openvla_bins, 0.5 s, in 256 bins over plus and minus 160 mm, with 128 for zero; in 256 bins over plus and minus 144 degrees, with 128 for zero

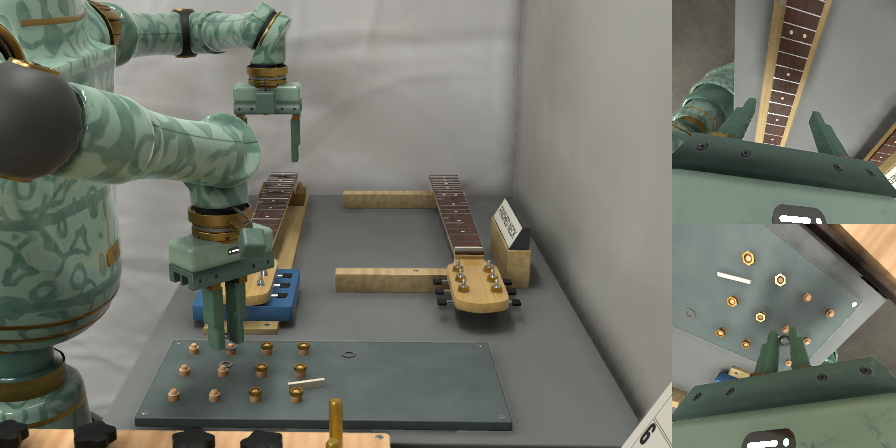R -125 126 1017, 1 96 28, -74 20 -65, 16. L -114 -119 1531, 1 96 29, 100 0 -3, 75. Base. Camera 469, -1 -96 -29

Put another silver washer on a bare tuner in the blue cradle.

136 93 211 128 128 128 0 128 128 128 128 128 128 174 128 128 128
